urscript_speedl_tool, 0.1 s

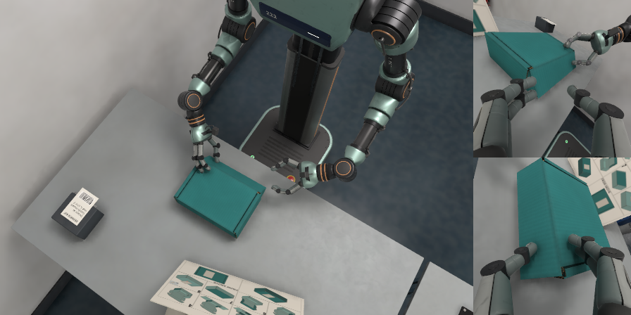R -136 1319 531, 27 62 -73, -53 -54 -65, 54, tips 0 -33 145, 12 33 146, -12 45 149. L 93 1297 462, -93 36 3, -8 -29 95, 48, tips 0 33 145, 12 -32 147, -12 -32 146. Base. Camera 1390, -3 92 38, 100 3 0

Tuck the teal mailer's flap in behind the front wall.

speedl(in_tool([-0.011, -0.013, 0.016, -0.45, 0.04, -0.42]), a=5) # right
rq_move(174) # right
set_thumb([0.000, 0.039, -0.008]) # right
set_index([0.000, -0.036, -0.001]) # right
set_middle([0.000, -0.038, -0.013]) # right
speedl(in_tool([0.000, -0.004, 0.003, 0.00, 0.00, 0.00]), a=5) # left
rq_move(157) # left
set_thumb([0.000, 0.000, 0.000]) # left
set_index([0.000, 0.000, 0.000]) # left
set_middle([0.000, 0.000, 0.000]) # left
set_base([0.000, 0.000, 0.00])
